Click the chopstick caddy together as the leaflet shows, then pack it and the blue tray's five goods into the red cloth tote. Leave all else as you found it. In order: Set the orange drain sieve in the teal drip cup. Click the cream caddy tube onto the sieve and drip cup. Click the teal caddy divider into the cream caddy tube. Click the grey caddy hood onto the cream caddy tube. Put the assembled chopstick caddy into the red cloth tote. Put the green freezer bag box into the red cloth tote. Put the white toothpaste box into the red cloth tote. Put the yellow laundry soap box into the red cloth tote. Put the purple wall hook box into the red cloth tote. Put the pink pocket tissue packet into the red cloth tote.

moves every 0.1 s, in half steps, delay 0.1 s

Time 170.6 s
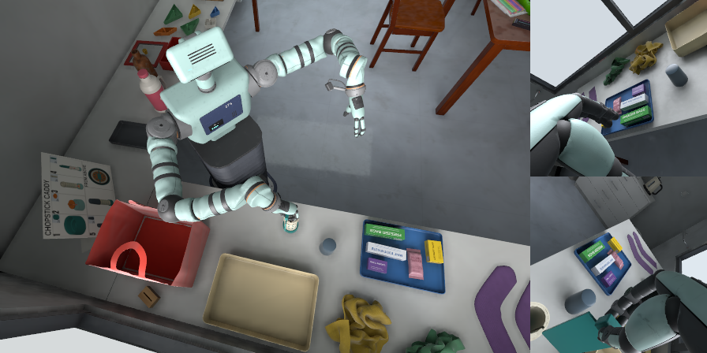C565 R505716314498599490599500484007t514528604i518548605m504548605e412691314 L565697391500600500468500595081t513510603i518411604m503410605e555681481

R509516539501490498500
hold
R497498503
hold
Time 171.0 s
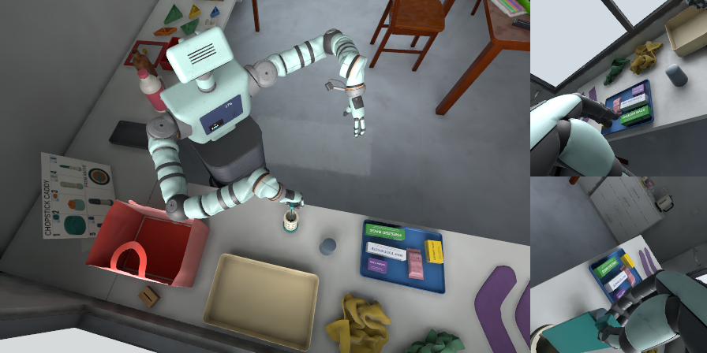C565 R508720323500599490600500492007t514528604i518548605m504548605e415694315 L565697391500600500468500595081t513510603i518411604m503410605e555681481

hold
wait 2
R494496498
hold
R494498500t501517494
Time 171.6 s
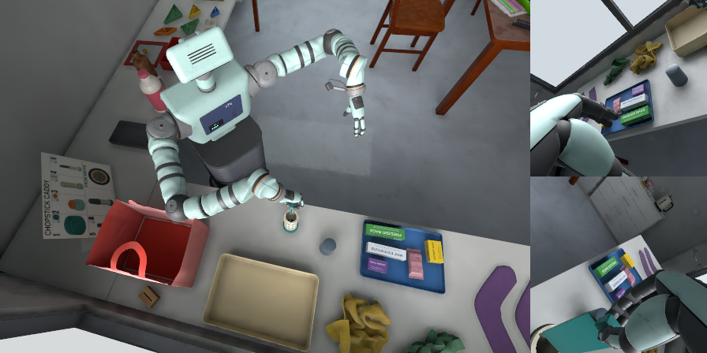C565 R508720323500600490600499492007t514528604i518548605m504548605e415694315 L565697391500600500468500595081t513510603i518411604m503411605e555681481

R496498501
hold
hold
R496504501499498497500
R494512498499496496500
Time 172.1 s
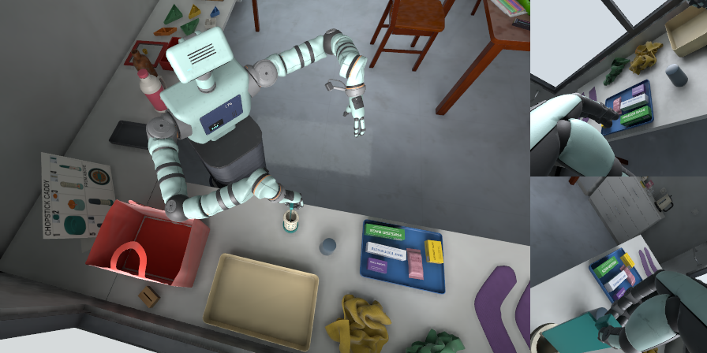C565 R508720323500600490600499492007t513529604i518548605m504548605e414694315 L565697391500600500468500595081t513510603i518411604m503410605e555681481

R494514498499496496500
R496516501
R496526501
R497538501
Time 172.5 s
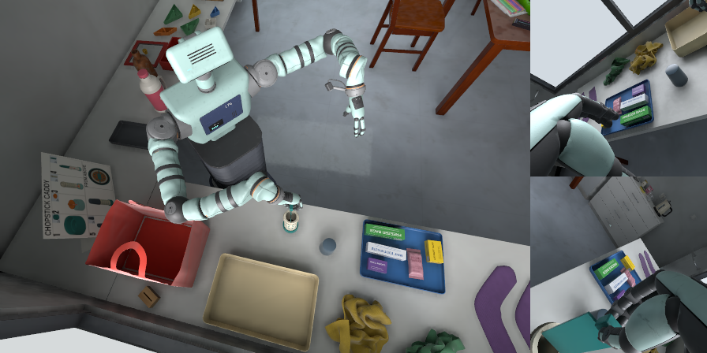C565 R508724322503599490600497495007t513529604i518548605m504548605e413698314 L565697391500600500468500595081t513510603i518411604m503411605e555681481

R497548501
R496554499
R496554499
R497556501
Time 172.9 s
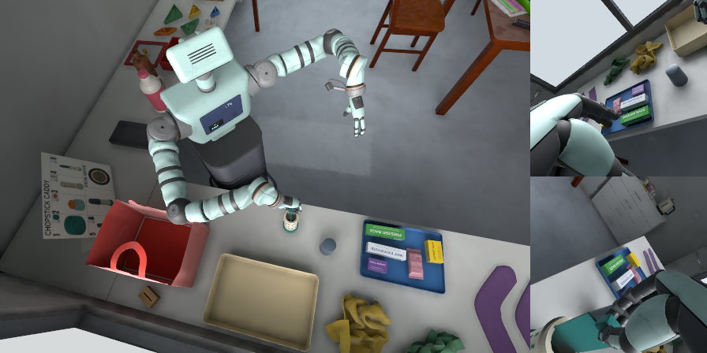C565 R508735322502599490600497495007t513529604i518548605m504548605e412704315 L565697391500600500468500595081t513510603i518411604m503410605e555681481

R497556503
R496554501
R496542501
R497526501
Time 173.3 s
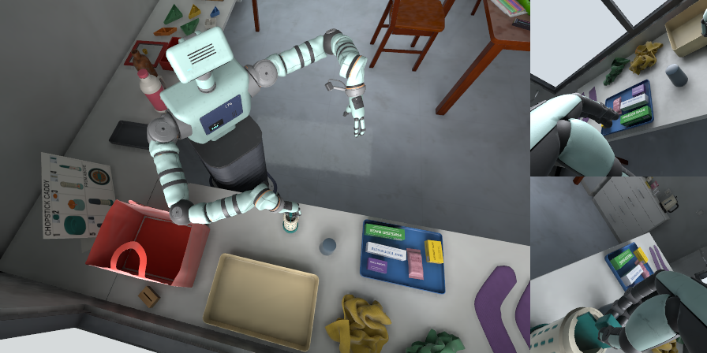C565 R508748322502599490600497495007t513529604i518548605m504548605e411712316 L565697391500600500468500595081t513510603i518411604m503410605e555681481

R497510501
hold
hold
Rt500513496i500492497m500496498
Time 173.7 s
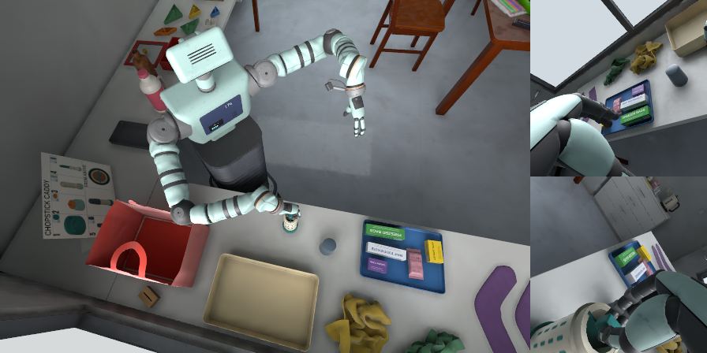C565 R508752322503599490600497495007t513528605i518548605m503548605e410714317 L565697391500600500468500595081t513510603i518411604m503411605e555681481

Rt500504499i500497499m500499500
Rt500499500i500501500m500501500
Rt500499500m500501500
Rt500498500i500502500m500502500
R498494499t500498500i500502500m500503500
R496478501502500501500t500496500i500505500m500504500
R493464502504500501500t500497500m500504500
R487472500510500502500t500499500
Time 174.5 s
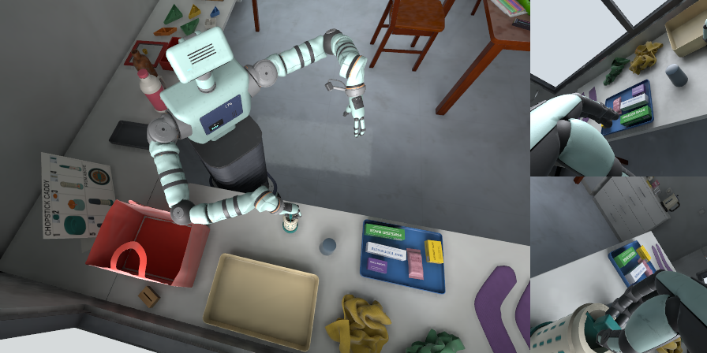C565 R507750322502599490600497495014t513525605i518551606m503552606e410713317 L565697391500600500468500595081t513510603i518411604m503411605e555681481

R481490499514500503500
R481502499512500502500
R487508500508502501500
R494510500
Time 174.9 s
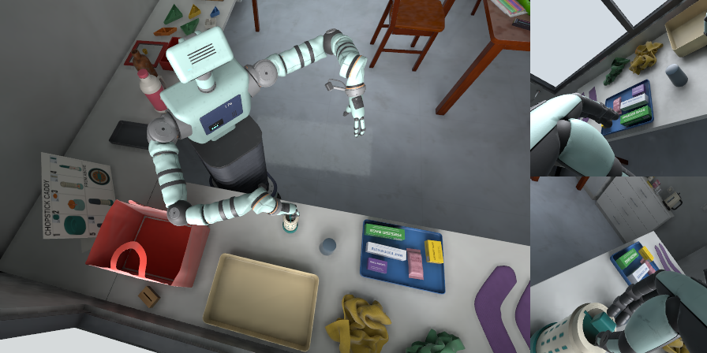C565 R505747322501600498600499495018t513524605i518555606m503554606e408712316 L565697391500600500468500595081t513510603i518411604m503410605e555681481

R496516499502500501500
R497524497
R497530497i500501500m500501500
R497530497
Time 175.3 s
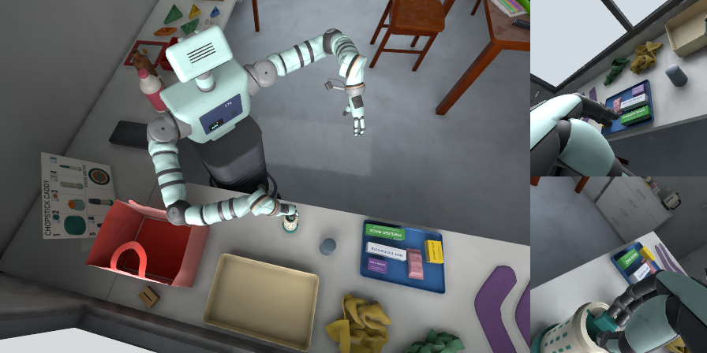C565 R504748322502600500600498494017t513524605i518553605m503553605e408713316 L565697391500600500468500595081t513510603i518411604m503410605e555681481

R495528496m500503501
Ri500503502
Rm500504502
Ri500504503m500505503
R495530496
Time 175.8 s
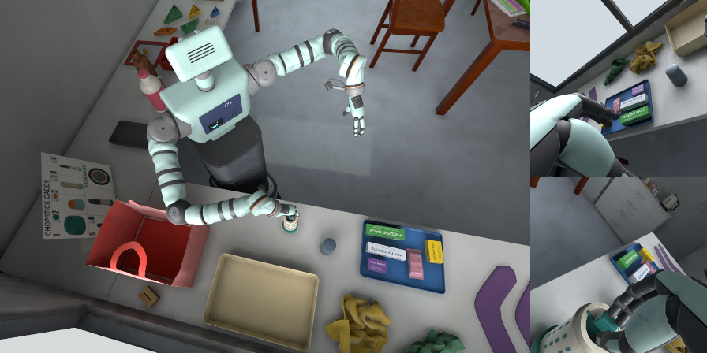C565 R505749322503600501600497494016t513524605i518553604m503552604e408713316 L565697391500600500468500595081t513510603i518411604m503410605e555681481

R495534496i500505503m500505503
Ri500506502m500506502
R499500496500500500500t500501500i500505502
Ri500505502
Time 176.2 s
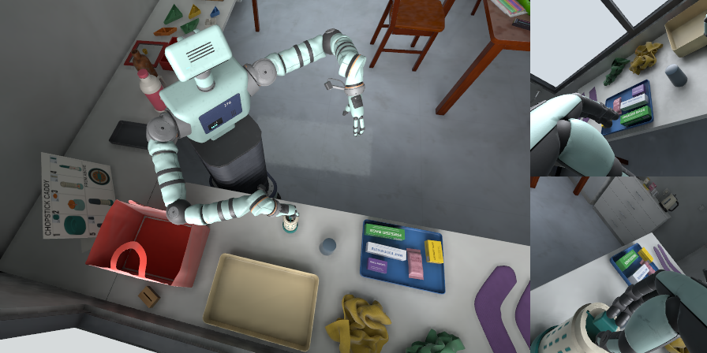C565 R505748322503600501600497494017t513524605i518553605m503554605e408713316 L564697391500600500468500595081t513510603i518411604m503410605e555681481

Rm500502501
R497498503i500499500m500498500
Ri500498499m500496499
Ri500497499 L494496504
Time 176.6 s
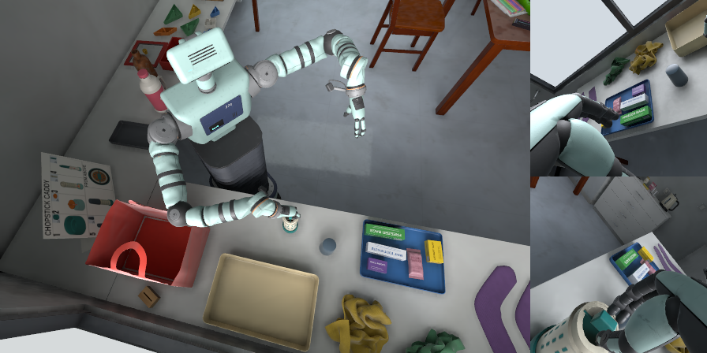C565 R505749322503600501600497494020t513525605i518557607m504557606e407713316 L565697390500600500468500595081t513510603i518411604m503410605e555681481

R492488505499500504500i500498499
R489480507498500506500
R492484505499498504500
R495492502
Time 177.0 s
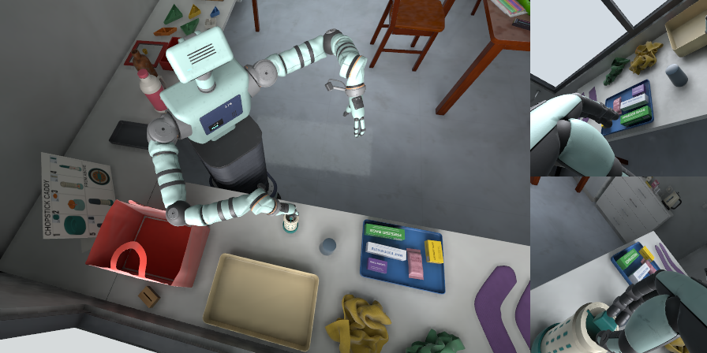C565 R504747323501600500600499494017t513525605i518554606m504554605e408711315 L565697391500600500468500595081t513510603i518411604m503410605e555681481

R496496501499500502500
hold
hold
R497498501
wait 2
R497498501
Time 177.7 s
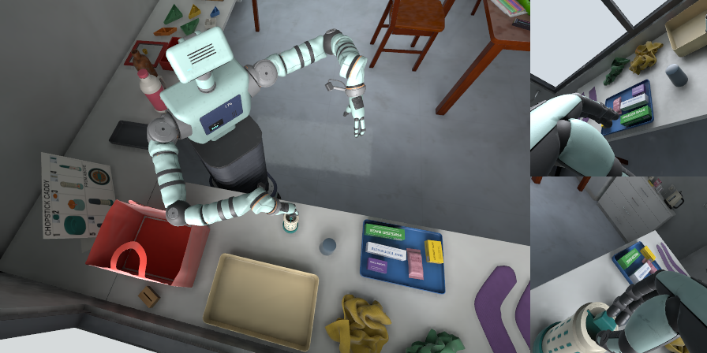C565 R504746323499600500600501495017t513525605i518554606m504554605e408710315 L565697391500600500468500595081t513510603i518411604m503410605e555681481

hold
R497498501
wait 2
R511502498501500498500t500497500i500503500m500502500
R525510494
R519522494i500502500m500502500
R505528498
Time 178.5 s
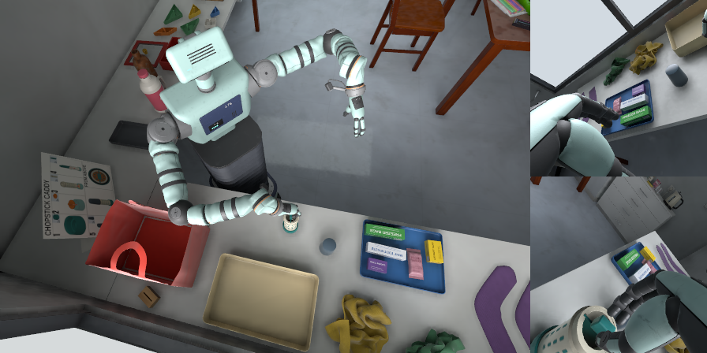C565 R507748322500600500600500495020t513523605i518556606m503555605e411711316 L565697391500600500468500595081t513510603i518411604m503410605e555681481

R497518501
hold
hold
hold
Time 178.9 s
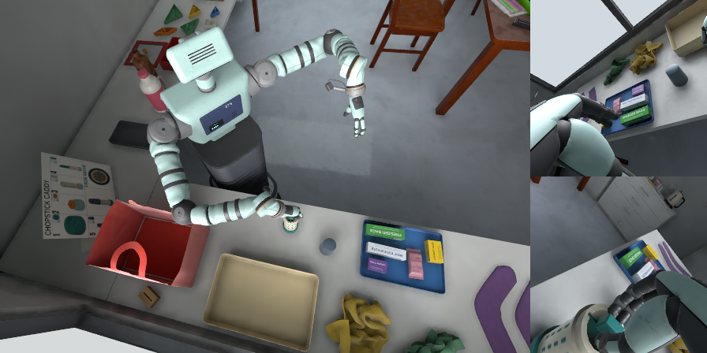C565 R508752322500600500600500495022t513522605i518557606m503556605e411714317 L565697391500600500468500595081t513510603i518411604m503410605e555681481

Rt500505500i500496500m500497500
Rt500507500i500494500m500495500
Ri500494500m500495500
Rt500506500i500494500m500495500
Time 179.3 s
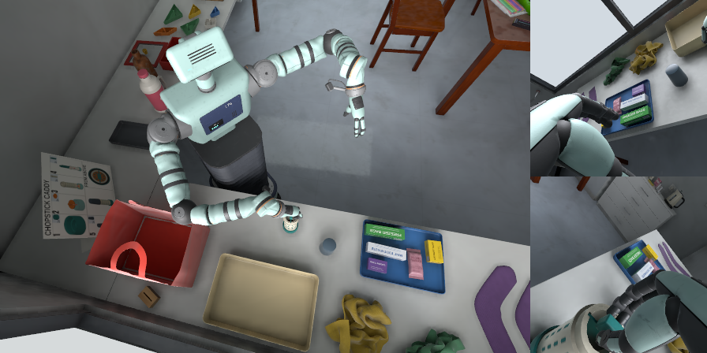C565 R508752322500600500600500495014t513526605i518553606m503553605e411714317 L565697391500600500468500595081t513510603i518411604m503410605e555681481

Rt500506500i500494500m500495500
Rt500501500i500496500m500495500
Rt500503499i500497499m500498500
Rt500510496i499493497m500498498
R496492499t501519493i499489495m500496497
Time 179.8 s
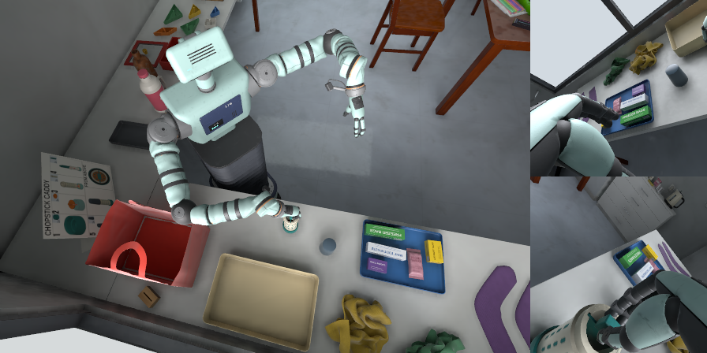C565 R508752322500600500600500495009t513527606i518549606m503549606e411714317 L565697391500600500468500595081t513510603i518411604m503411605e555681481

R496484501t502523491i499486494m500494496
R497480501t503521492
R497480501
R497486501
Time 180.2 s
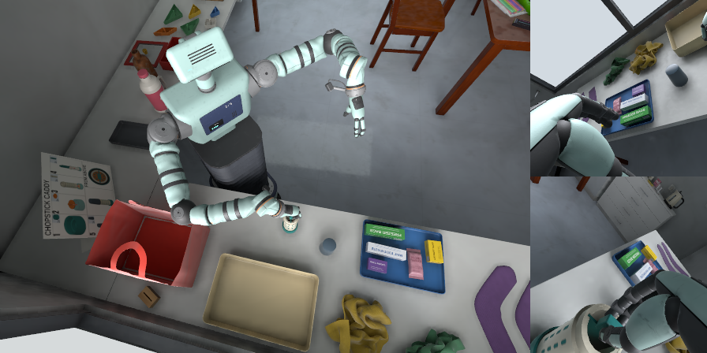C565 R508750322500600500600500495007t512529605i518548606m503549605e411713317 L565697390500600500468500595081t513510603i518411604m503411605e555681481

hold
hold
hold
R496504501
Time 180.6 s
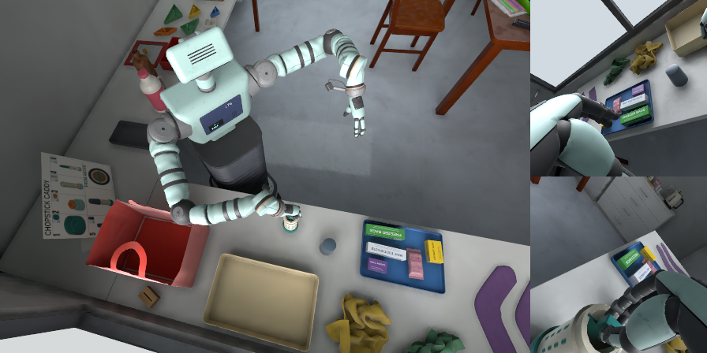C565 R508749322500600500600500495007t513529605i518548606m503549605e411712317 L565697391500600500468500595081t513510603i518411604m503410605e555681481

R495512502500502500500
R497514501
R497510501
hold
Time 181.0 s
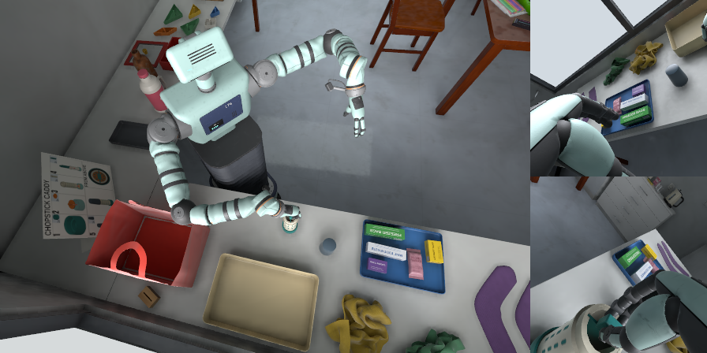C565 R508751322500600500600500494007t513529605i518548606m503549605e411713317 L565697391500600500468500595081t513510603i518411604m503410605e555681481

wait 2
Rt501511497i499493498m500497499
Rt500499500i500499500m500499500
Ri500501500m500501500
Rt500499500i500502500m500502500
Rt500499500i500502500m500503500
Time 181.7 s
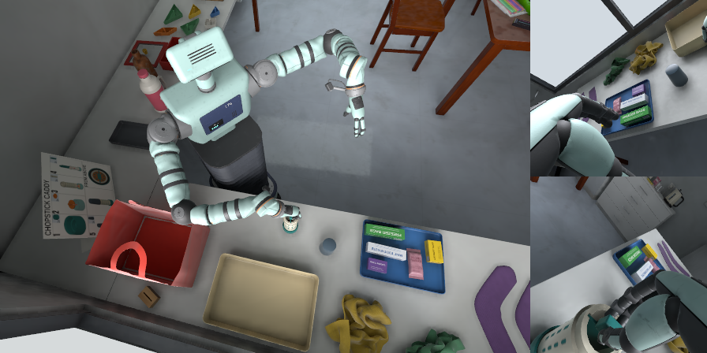C565 R508752322500600500600500494010t512527605i518549606m503550605e411714317 L565697391500600500468500595081t513510603i518411604m503410605e555681481

Rt500498500i500503500m500503500
Rt500492500i500509500m500508500
R497498501t500488499i500513499m500513500
Rt500484499i500517499m500517500
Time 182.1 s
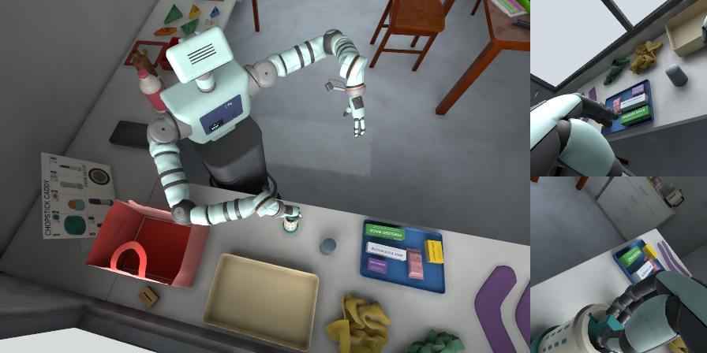C565 R508752322500600500600500494020t512523605i518555606m503556605e411714317 L565697391500600500468500595081t513510603i518411604m503410605e555681481

Rt500482499i500518499m500519500
Rt500481500i500518500m501519500
Rt501483500i500515500m501515500
hold
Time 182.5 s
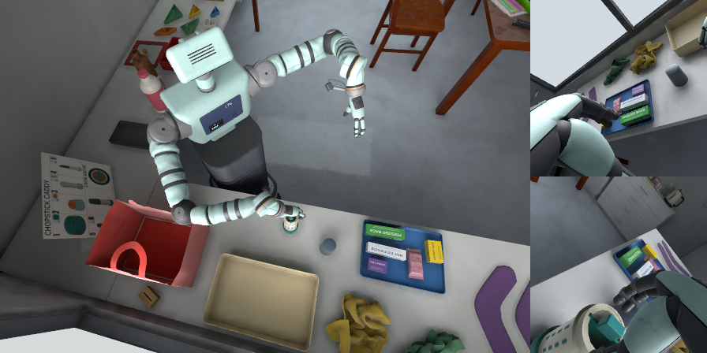C565 R508752322500600500600500494062t512503605i518577605m503578606e411714317 L565697391500600500468500595081t513510603i518411604m503410605e555681481

hold
Rt500499500
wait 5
R496484499
R496464499
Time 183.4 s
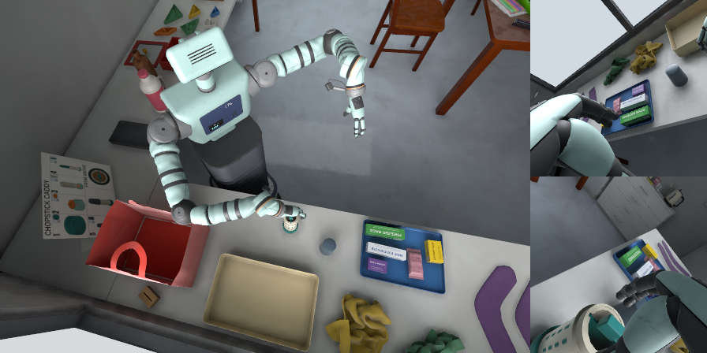C565 R508752322500600500600500494076t513495605i518583605m504584605e411714317 L565697391500600500468500595081t513510603i518411604m503410605e555681481

R502446490500502500500
R510438472500506500500
R517450459500510500500
R518476457500514500500
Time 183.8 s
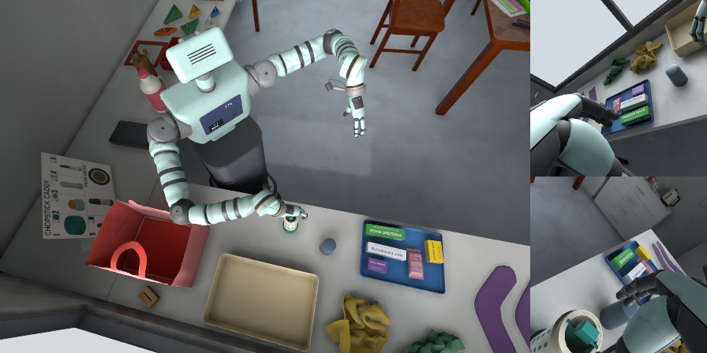C565 R509742319500600500600500492076t513495605i518583605m504584605e413708316 L565697391500600500468500595081t513510603i518411604m503411605e555681481

R512492468501512498500
R502496484
hold
hold
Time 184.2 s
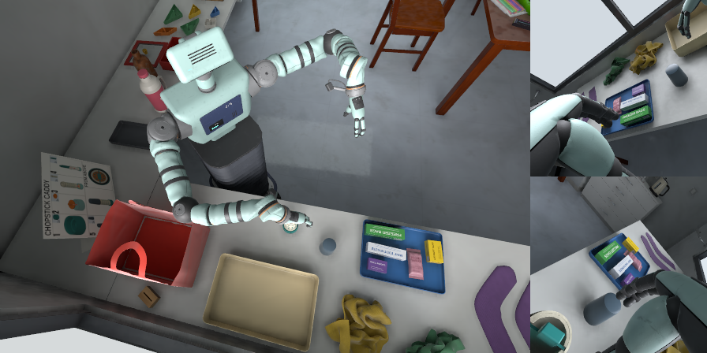C565 R512739312500600501599500484076t513495605i518583605m504584605e416705317 L565697390500600500468500595081t513510603i518411604m503410605e555681481

hold
B503503500
R497498501 B511512498
B521523496
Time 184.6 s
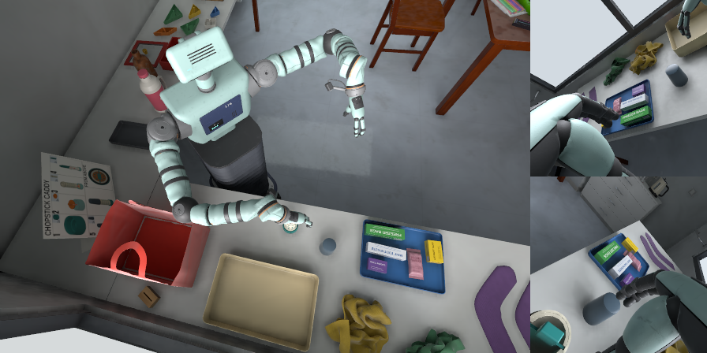C565 R512739312501600500599499484076t513495605i518583605m504584605e416705316 L565697391501600500468500595081t513510603i518411604m503411605e556681481

B529532495
B533537495
R508500503499500502500 B533537495
B529532495
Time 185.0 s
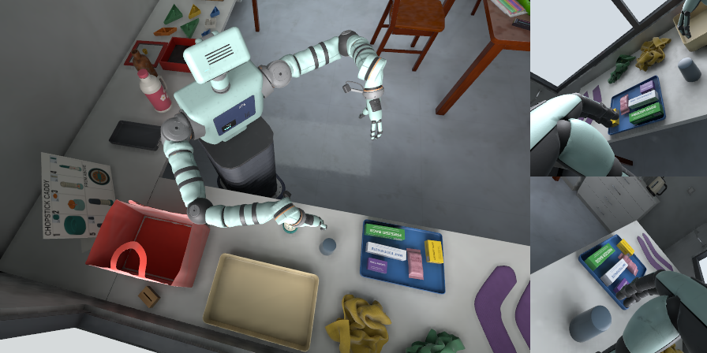C565 R528740308500600501599500483076t513495605i518583605m504584605e432706315 L582697386500600500469500595081t513510603i518411604m503411605e574681477

B520523497
B509510499
hold
R487492502
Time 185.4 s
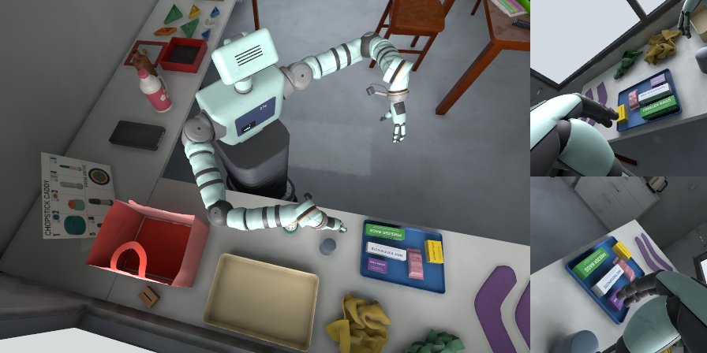C565 R542740306499600500598501482076t513495605i518583605m504584605e444705313 L597698384500600500470500595081t513510603i518411604m503410605e588680475

hold
hold
hold
hold
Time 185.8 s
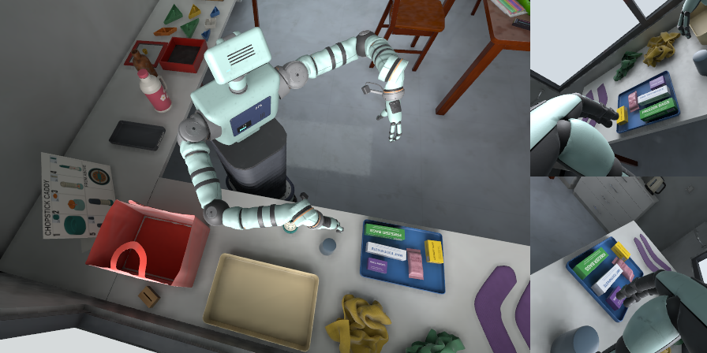C565 R540739306500600500598500482076t513495605i518583605m504584605e444705313 L594697384501600500470500595081t513510603i518411604m503410605e587681474

hold
hold
hold
R500510489500504500500
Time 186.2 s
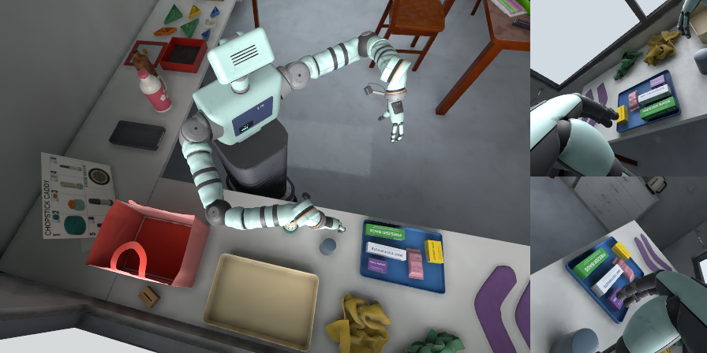C565 R540739306500600500598500482076t513495605i518583605m504584605e444705313 L595697384500600500470500595081t513510603i518411604m503411605e587681475

R505526476500508500500
R505544468500510500500
R503558463498508499500
R501564462498506499500
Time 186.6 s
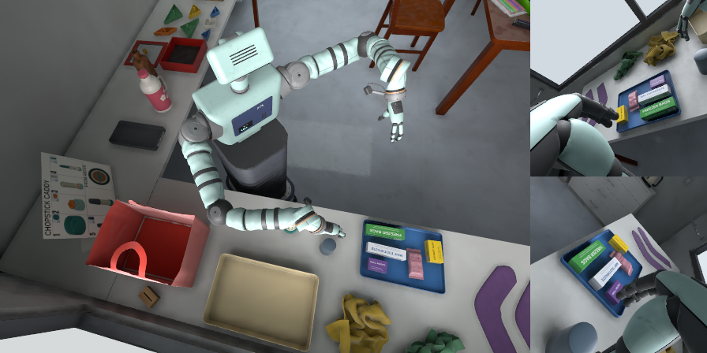C565 R541745302500600501597500477076t513495605i518583605m504584605e446708314 L595697384500600500470500595081t513510603i518411604m503411605e587681474

R501562468
R500548477
R500534483
R499516491
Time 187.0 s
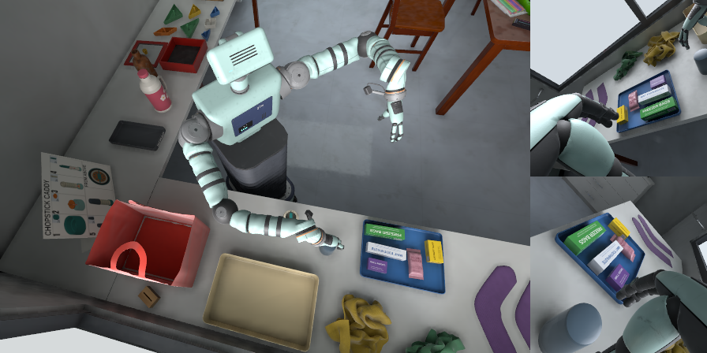C565 R542759294500600500597500474076t513495605i518583605m504584605e448714317 L595697384500600500470500595081t513510603i518411604m503411605e587681475

R496502499
hold
R497496501500502500500
hold
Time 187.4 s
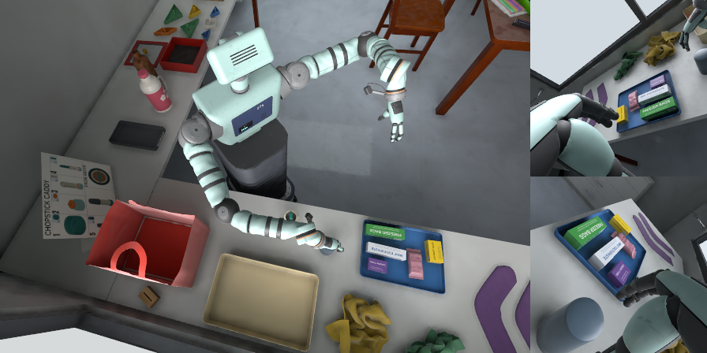C565 R542762293500600500597500474076t513495605i518583605m504584605e449715318 L595697384500600500470500595081t513510603i518411604m503411605e587681475

hold
hold
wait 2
R497494501
hold
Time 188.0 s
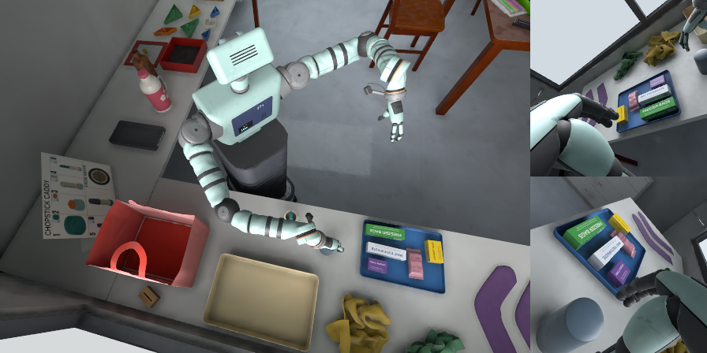C565 R543762293500600500596500474076t513495605i518583605m504584605e449715318 L595697384500600500470500595081t513510603i518411604m503411605e587681475

hold
hold
R509518510501506498500
R519540518501512498500
R515548516500512500500
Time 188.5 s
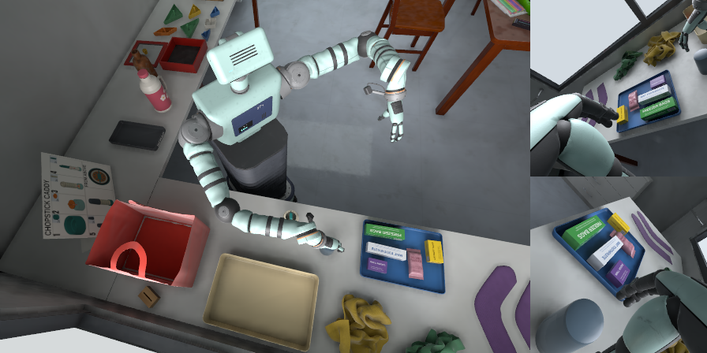C565 R544763294500600500596500472076t513495605i518583605m504584605e450716319 L595697384500600500470500595081t513510603i518411604m503411605e587681475

R509546512498508499500
R502542505
R497536501
R496520501
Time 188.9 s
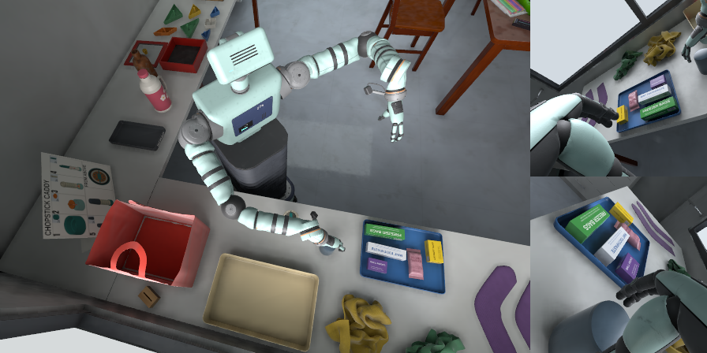C565 R547774296500600500594500466076t513495605i518583605m504584605e454721323 L595697384500600500470500595081t513510603i518411604m503410605e587681474

hold
R497496501
hold
Rt501507500i500493500m500494500
Rt503520500i500483501m500481500
Rt504532500i500478501m499482501
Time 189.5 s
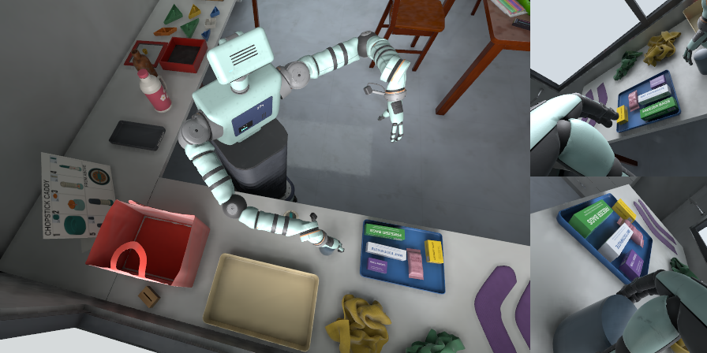C565 R547777296500600500594500466073t513496605i518582605m504583605e454722324 L595697384500600500470500595081t513510603i518411604m503410605e587681475

Rt504537497i501476498m499478497
Rt503537494i501476496m500477493
Rt501541492i501476497m500477494
Rt500541492m501478493
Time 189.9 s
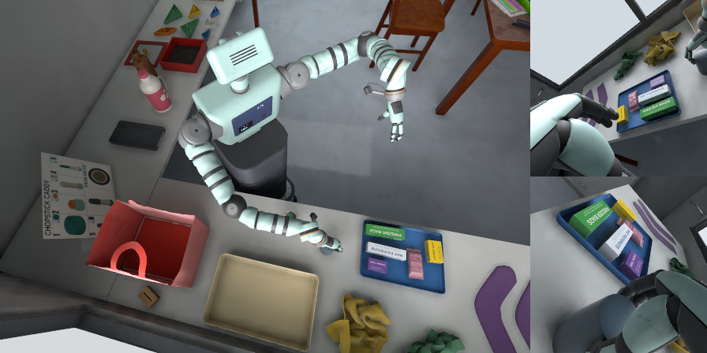C565 R547777296500600500594499466051t516507606i520571606m502570606e454722324 L595697384500600500470500595081t513510603i518411604m503410605e587681474

Ri499479497m501478493
Ri498479497
hold
hold
R495476502
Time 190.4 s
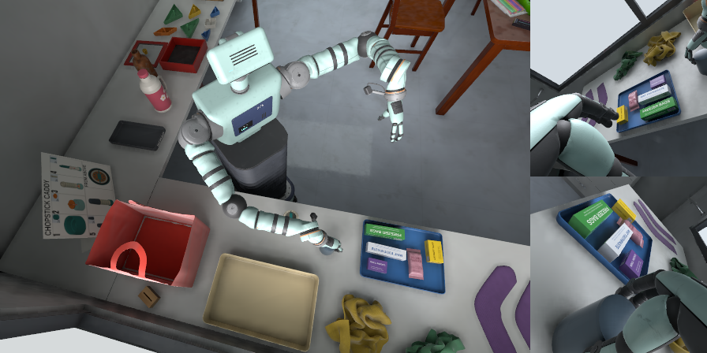C565 R547777296500600500594500466050t516506606i522570606m502569606e455722324 L595697384500600500470500595081t513510603i518411604m503410605e587681474

R496452501
R497438501
R494432504
R476432513
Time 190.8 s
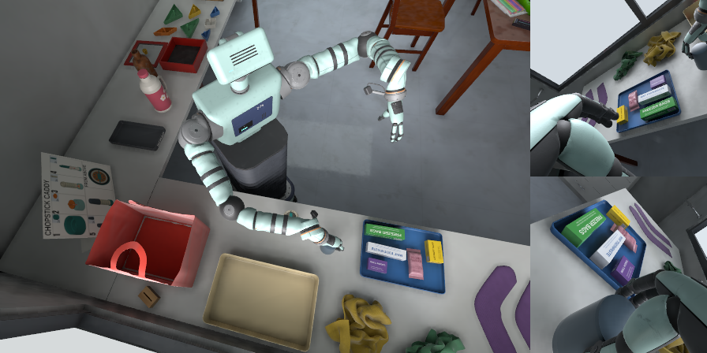C565 R546767296500600499594499466050t516506606i522569606m502569606e453719321 L595697384500600500470500595081t513510603i518411604m503410605e587681474

R455438524e452476469
R444434531
R439428533502502501500
R439426533
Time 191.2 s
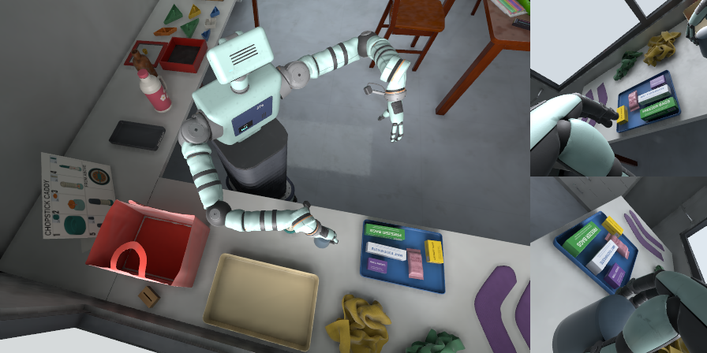C565 R537752301501600499594499466050t516506606i522569606m502569606e443713315 L595697384500600500470500595081t513510603i518411604m503410605e587680475

R441424532
R443424532502500501500
R443422532502502501500
R443424532
